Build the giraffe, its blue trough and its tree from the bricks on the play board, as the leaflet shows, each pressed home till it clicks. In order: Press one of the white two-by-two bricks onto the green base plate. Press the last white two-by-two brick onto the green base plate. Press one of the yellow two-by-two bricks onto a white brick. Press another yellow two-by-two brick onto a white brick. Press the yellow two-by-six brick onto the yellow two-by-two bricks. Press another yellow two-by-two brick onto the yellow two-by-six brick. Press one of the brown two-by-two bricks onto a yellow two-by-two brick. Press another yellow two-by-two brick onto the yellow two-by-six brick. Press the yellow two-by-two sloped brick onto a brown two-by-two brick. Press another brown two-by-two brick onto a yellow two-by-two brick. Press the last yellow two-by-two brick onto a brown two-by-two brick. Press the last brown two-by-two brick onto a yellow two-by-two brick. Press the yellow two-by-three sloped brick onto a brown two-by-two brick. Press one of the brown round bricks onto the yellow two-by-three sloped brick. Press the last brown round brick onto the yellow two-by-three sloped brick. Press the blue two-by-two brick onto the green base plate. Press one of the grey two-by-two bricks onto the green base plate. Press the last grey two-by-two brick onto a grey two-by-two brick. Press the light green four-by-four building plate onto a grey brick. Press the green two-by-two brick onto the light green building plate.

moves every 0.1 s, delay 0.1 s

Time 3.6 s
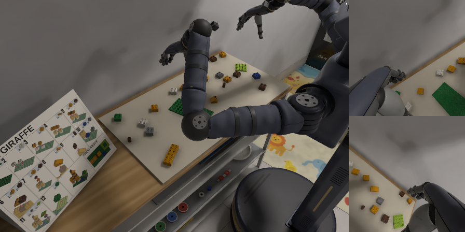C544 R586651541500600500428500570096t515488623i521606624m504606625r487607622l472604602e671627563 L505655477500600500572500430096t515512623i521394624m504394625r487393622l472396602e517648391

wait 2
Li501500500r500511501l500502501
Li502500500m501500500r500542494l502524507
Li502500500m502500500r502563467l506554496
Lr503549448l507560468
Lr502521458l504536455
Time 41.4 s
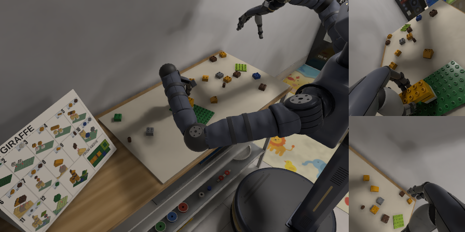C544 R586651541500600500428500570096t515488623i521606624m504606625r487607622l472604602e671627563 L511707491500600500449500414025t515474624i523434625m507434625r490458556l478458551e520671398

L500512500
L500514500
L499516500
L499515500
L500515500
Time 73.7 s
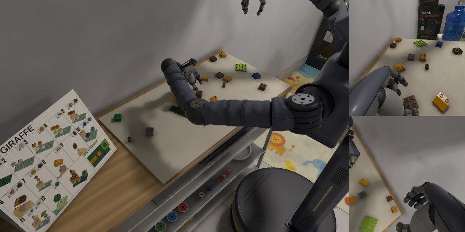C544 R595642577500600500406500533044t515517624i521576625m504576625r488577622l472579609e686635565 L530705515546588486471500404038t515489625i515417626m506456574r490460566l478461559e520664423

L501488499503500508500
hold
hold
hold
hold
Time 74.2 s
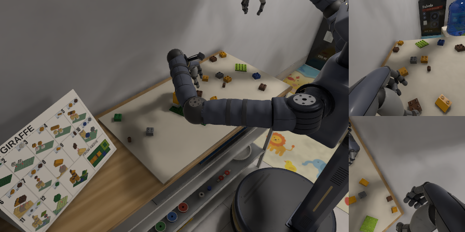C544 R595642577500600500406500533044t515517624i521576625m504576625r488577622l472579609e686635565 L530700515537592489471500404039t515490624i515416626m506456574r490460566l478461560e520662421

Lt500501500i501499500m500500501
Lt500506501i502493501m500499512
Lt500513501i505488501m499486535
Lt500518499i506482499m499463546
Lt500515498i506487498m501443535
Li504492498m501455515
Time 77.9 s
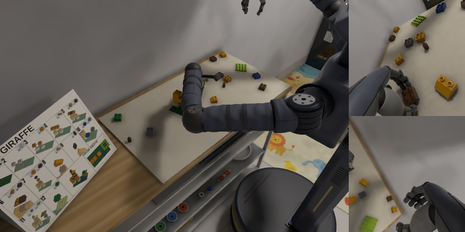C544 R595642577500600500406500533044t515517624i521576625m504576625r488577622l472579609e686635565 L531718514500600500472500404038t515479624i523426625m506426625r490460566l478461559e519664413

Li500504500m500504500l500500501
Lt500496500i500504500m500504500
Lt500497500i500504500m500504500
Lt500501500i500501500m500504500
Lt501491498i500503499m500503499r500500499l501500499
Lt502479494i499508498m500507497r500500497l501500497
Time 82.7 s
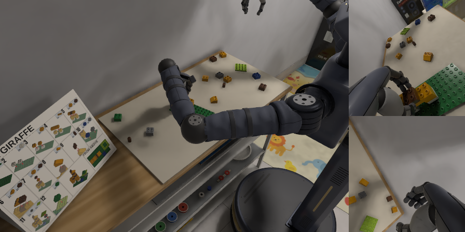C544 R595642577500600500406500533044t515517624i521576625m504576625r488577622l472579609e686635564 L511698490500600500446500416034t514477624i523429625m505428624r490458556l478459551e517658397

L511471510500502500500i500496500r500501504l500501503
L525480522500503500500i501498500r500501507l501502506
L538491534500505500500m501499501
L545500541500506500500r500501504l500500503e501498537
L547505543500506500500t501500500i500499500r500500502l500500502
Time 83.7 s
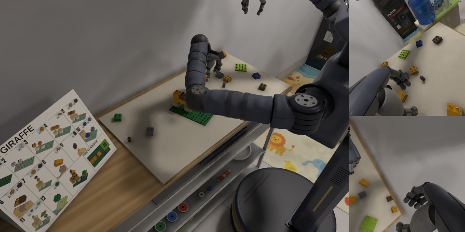C544 R594642577500600500406500533044t515517624i521576625m504576625r488577622l472579609e686635564 L549695525500600499432499426044t515483624i524424625m506423626r490460566l479461559e521655429

L545521540501505500500
L538522535501505500500
L530521527501504500500e521508530
L519520517
L509517508501501500500
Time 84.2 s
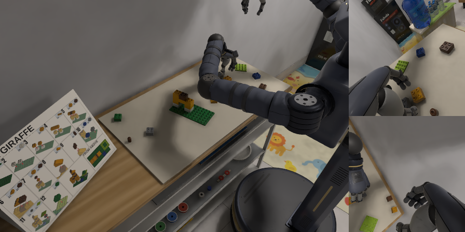C544 R595643577500600500406500533044t515517624i521576625m504576625r488577622l472579609e686635564 L570707544500600499426499432045t515483624i524424625m506423626r490460566l479461559e535661453

L503510502
hold
hold
L500500500
L500501500
L500509500500503500500
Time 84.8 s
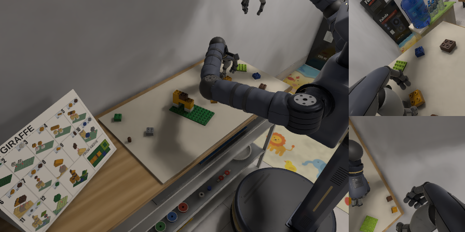C544 R595642577500600500406500533044t515517624i521576625m504576625r488577622l472579609e686635565 L571710545500600500426500433045t515483624i524424625m506423626r490460566l479461559e535663454

L501517500500505500500
L501518501
L500515500500501500500t500498501i500502501m500502500
L500510500t500494500i500502500m500503499
L500506500t500497500i500502500m500504500
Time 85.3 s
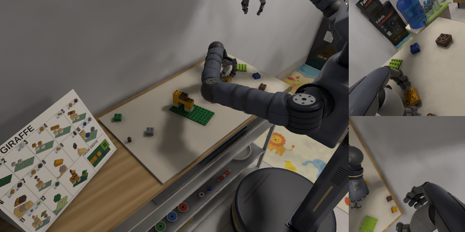C544 R595643577500600500406500533044t515517624i521576625m504576625r488577622l472579609e686635565 L571718545500600500423500436042t515482624i524425626m506425625r490460566l479461559e537667454

Lt500495500i500505500m500505500
Lm500504500
Lt500496500i500505500m500505500
Lt500496500i500505500m500505500
Lt500496500i500505500m500505500
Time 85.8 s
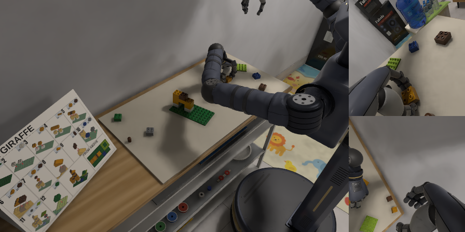C544 R595643577500600500406500533044t515517624i521576625m504576625r488577622l472579609e686635565 L571719545500600500423500436031t515476624i524430625m506431625r490460566l479461559e537668454

Lt500499500i500501500m500501500
Lt501488497i499505499m500505498r500500499l500500499
Lt502477493i499510497m499510496r500500497l500500497
Lt502471490i498513496m499513494l501500497
Li498514495r500500497
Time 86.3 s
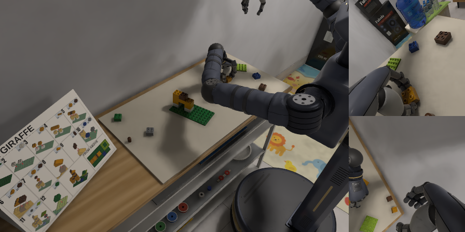C544 R595643577500600500406500533044t515517624i521576625m504576625r488577622l472579609e686635565 L571718545500600500423500436026t516474624i524433626m506433625r490460564l478461557e537668454

Lt502472490i498515495m500515494r500500497l501499498
L500498499l500499498
L499489497i499514496r500500497l500500498
L498480492500499500500l500500498
L493474474500498500500t503472490r500499497l500499498e478485476
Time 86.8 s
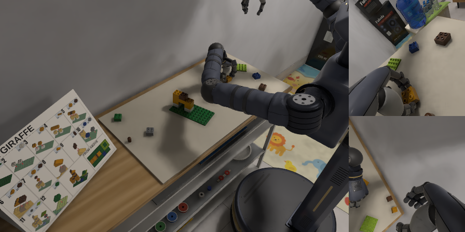C544 R595643577500600500406500533044t515517624i521576625m504576625r488577622l472579609e686635565 L571715544500600500423500436026t515474624i524433625m507433625r490460560l479460554e536666453

L487473456500496500500e468484457
L480475445500494500500e467486447
L476477441499493499500r499499499l500499499e471489441
L470480441499493499500e476490437
L464483444499493500500e482491436
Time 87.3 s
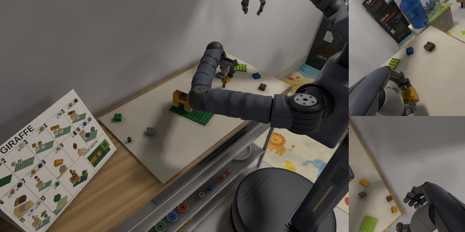C544 R594642577500600500406500533044t515517624i521576625m504576625r488577622l472579609e686635565 L561702519500600500430500429026t515474624i524433625m507433625r490458557l478458552e520658424

L458485448499492500500r500499499l500500499e489493440
L452487452499492499500e494493443
L446490459499492499500e498494450
L443494465499493500500e501496459
L446499474500494500500e502497472
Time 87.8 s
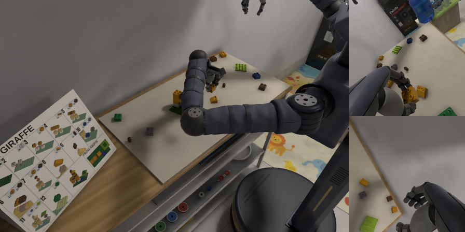C544 R595642577500600500406500533044t515517624i521576625m504576625r488577622l472579609e686635564 L536695494500600500441500419026t515474624i524433625m507433625r490457556l478458551e517655396

L453504481499494500500
L469510489499496500500
L483513495
L493509498
hold
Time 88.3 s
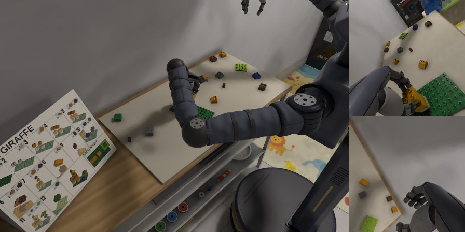C544 R595642577500600500406500533044t515517624i521576625m504576625r488577622l472579609e686635565 L518699486500600500447500415026t515474624i524433625m507433625r490457556l478458551e518656391

hold
hold
hold
hold
hold
hold
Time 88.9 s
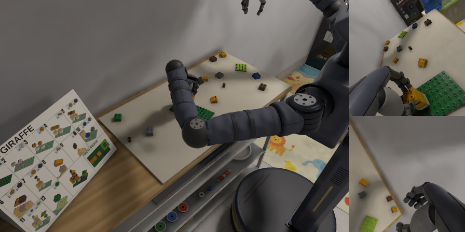C544 R595642577500600500406500533044t515517624i521576625m504576625r488577622l472579609e686635565 L518699486500600500447500415026t515474624i524433625m507433625r490457556l478458551e518656390

Lt504472490
hold
L500501500500498500500
L499502501
L499503500
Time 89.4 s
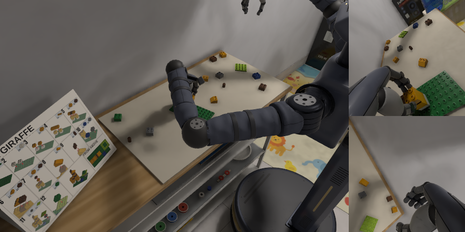C544 R595642577500600500406500533044t515517624i521576625m504576625r488577622l472579609e686635565 L518700486500600500448500415026t516474624i524433625m507433625r490457556l478458551e518656390

L500503500500499500500
L500503500
L499504501500500500500
L498504501
L498504499
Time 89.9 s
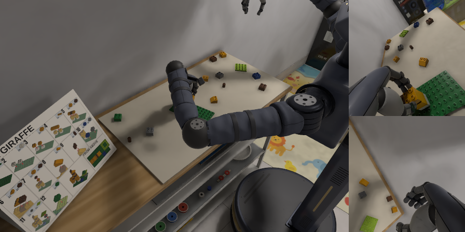C544 R595642577500600500406500533044t515517624i521576625m504576625r488577622l472579609e686635565 L518700486500600500449500414026t517474624i524433625m507434625r490457556l478458551e518657390

L499506499
L499509500
L500511500
L499513499m498513496
L499514499
hold
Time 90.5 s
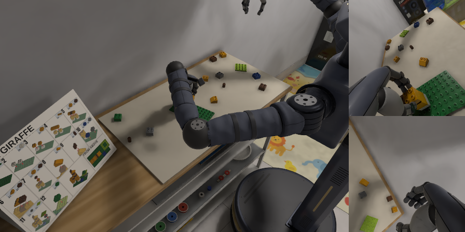C544 R595642576500600500406500533044t515517624i521576625m504576625r488577622l472579609e686635565 L518700486500600501449501414026t517474624i524434625m506434624r490457556l478458551e518657390

hold
L499507499
L499501500
L498501500
hold
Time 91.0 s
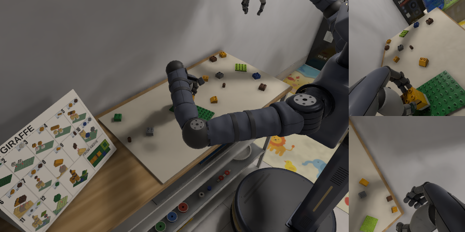C544 R595643577500600500406500533044t515517624i521576625m504576625r488577622l472579609e686635564 L518700487500600500448500414026t516474624i524433625m506434625r490457556l478458551e518657390

Lt501472490m500514494
L499502499
hold
L499501498
L500501498
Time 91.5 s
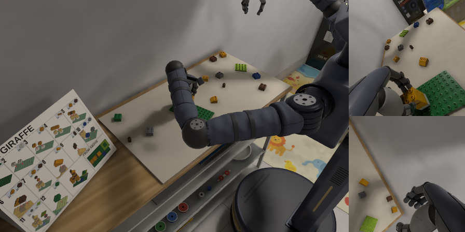C544 R595642577500600500406500533044t515517624i521576625m504576625r488577622l472579609e686635564 L517700486500600500449500414026t515474624i524434625m507434625r490457556l478458551e518657390

L502501498t504472490
L502501500
L502501501
L501501502
L501501502
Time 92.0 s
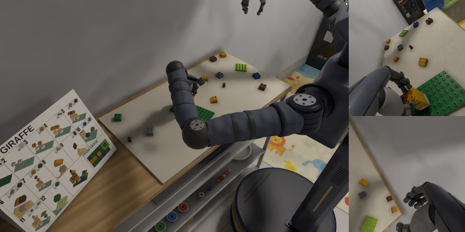C544 R595642577500600500406500533044t515517624i521576625m504576625r488577622l472579609e686635565 L518700486500600500449500414026t516474624i524434625m507434625r490457556l478458551e518657390

L500501502
L499501502
L498501501
L497501500
L498501499
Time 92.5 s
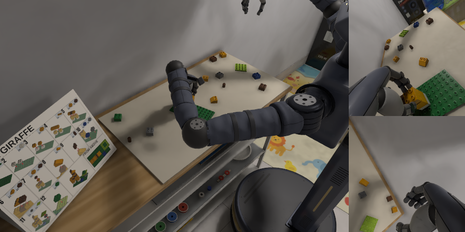C544 R595642577500600500406500533044t515517624i521576625m504576625r488577622l472579609e686635564 L518700487500600500448500414026t516474624i524434625m507434625r490457556l478458551e518657391

L500502499
L501504499
L501506499
L500507499
L500509499
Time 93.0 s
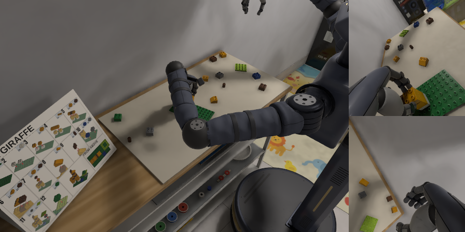C544 R595642577500600500406500533044t515517624i521576625m504576625r488577622l472579609e686635565 L517701486500600500449500414026t516474624i524434625m507434625r490457556l478458551e518657390

L500510500
L500510499t504471490
hold
hold
L500505499t503478494i498510498m499510497
L500501499t501492498i499503499m500504499
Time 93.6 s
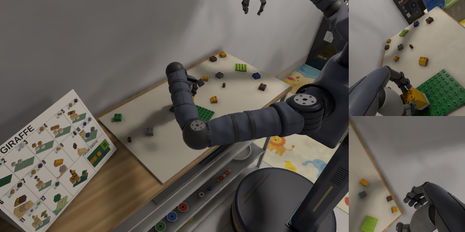C544 R595642577500600500406500533044t515517624i521576625m504576625r488577622l472579609e686635565 L517701487500600501449500414026t516475624i524434625m507434624r490457556l478458551e518658390

L500500499t500501500i500499500m500499500
L500498499t500502500i501498500m500498500
L500490499t500503500i500497500m500497500
L502482501500499500500t500504500i500496500m500496500
L511479506500494500500t500506500i500493500m500493500r500500503l500502504e499489500
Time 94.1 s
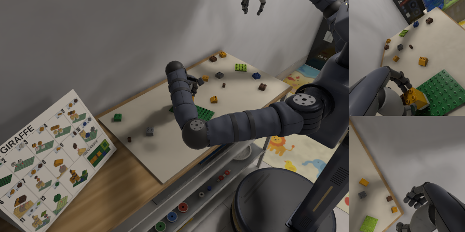C544 R595642577500600500406500533044t515517624i521576625m504576625r488577622l472579609e686635564 L517700486500600500449500414031t516478624i524431625m507431625r490457556l478458551e518657390

L522483512500489500500r500501504l500501503e499488500
L535494518500482500500t500502500r500502507l501502506
L544506523500477500500m499498500l501500503
L547516525500475500500r500499503l500500503
L545522525501476500500r500500502l500500502
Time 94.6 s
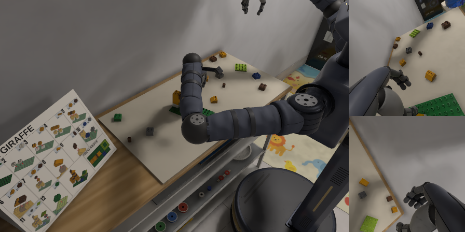C544 R595642577500600500406500533044t515517624i521576625m504576625r488577622l472579609e686635565 L534695495500600499476499403044t515483624i524424625m506424625r490459563l478460557e517653395

L538526520501480500500r500500502
L528527515501485500500
L516523509500491500500r500501501l501500501
L507519503500496500500
L502511500500498500500l500501501
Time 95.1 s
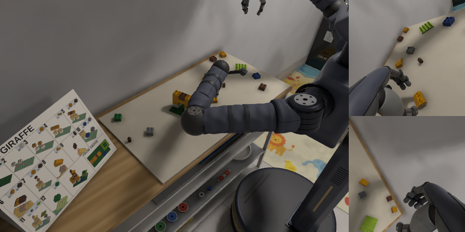C544 R595642577500600500406500533044t515517624i521576625m504576625r488577622l472579609e686635565 L549708504500600500504500400044t516483624i524424625m506424625r490460566l479460559e517660405

hold
L500500500
hold
L500501500
L500509500
L499517499
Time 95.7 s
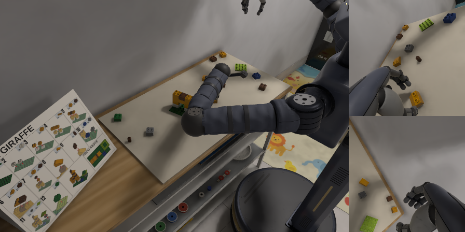C544 R595642577500600500406500533044t515517624i521576625m504576625r488577622l472579609e686635565 L549711504500600500505500400044t516483624i524424625m506424625r490460566l478461560e517660406

L499519499
L499516500e500504498
L500510500t500494500i499502500m500502500
L500504500t499497500i500503500m500503500
L501502500t499496500i500505500m500504500
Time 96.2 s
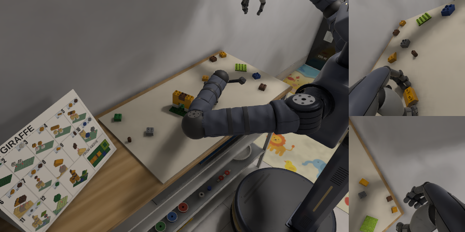C544 R595643577500600500406500533044t515517624i521576625m504576625r488577622l472579609e686635565 L549719503500600500505500400040t516480624i524425625m506425625r490460566l478461560e518663405

Lt500496500i500504500m500504500
Li500504500m500504500
Lt500496500i500504500m500504500
Lt500496500i500504500m500504500
Lt500501500i500499500m500504500
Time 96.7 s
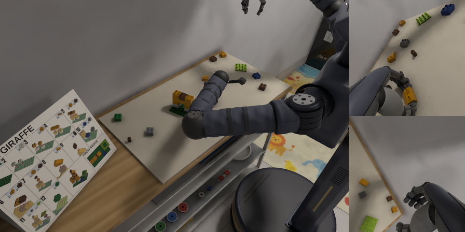C544 R595642577500600500406500533044t515517624i521576625m504576625r488577622l472579609e686635564 L549719503500600500505500400029t515476625i524432625m506431625r490460566l478461560e518664406

Lt500495499i500502500m500502500
Lt501484496i499508498m500506498r500499498l501499498
Lt502473492i498513497m500510496r500500497
Lt503472491i498514496m500512495r500500497l501499497
Lt503472491i498515496m499514495r500500497
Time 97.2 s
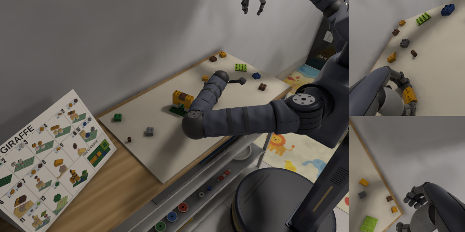C544 R595642577500600500406500533044t515517624i521576625m504576625r488577622l472579609e686635565 L549719503500600500505500400026t515473624i524432625m506432625r490460563l479460557e518664406

L500498500t503472490r500500497l500500498
L499490500r500500497l500500498
L496480498500502500500r500500497l500500498
L486470494500507500500
L473463490500513500500r500499497l500499498
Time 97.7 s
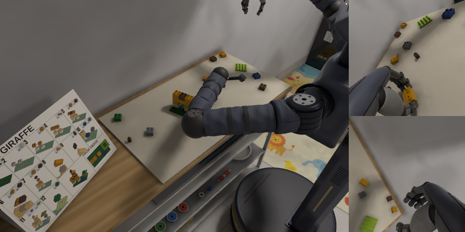C544 R595643577500600500406500533044t515517624i521576625m504576625r488577622l472579609e686635565 L548713503500600500502500400026t515473624i523432626m505432625r490460559l479460554e517662405

L462461487500518499500
L455464484500521499500
L451469483500522500500r499499499l500499498
L451475483500523500500
L456485485500521500500
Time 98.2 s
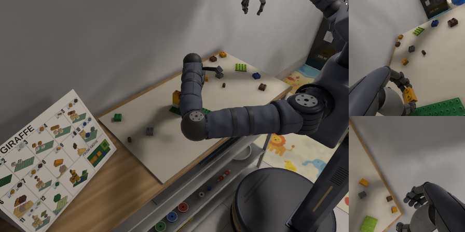C544 R595642577500600500406500533044t515517624i521576625m504576625r488577622l472579609e686635565 L523693494500600500464500407026t515473624i523432626m505432625r490458556l478458551e517653394

L464495487500518500500m500514494r500498499
L477506492500512500500
L489512496500506500500
L497509499
L499503500
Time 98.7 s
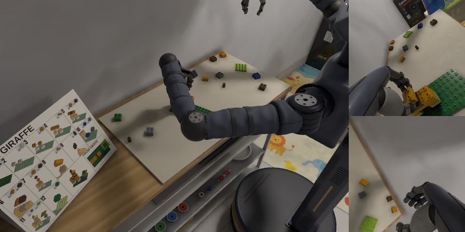C544 R595643577500600500406500533044t515517624i521576625m504576625r488577622l472579609e686635565 L512695490500600500447501415026t515473624i523432626m506432625r490457556l478458551e517655396

L500501500
hold
hold
L499502498500498500500
L499504497500497500500
L500505499
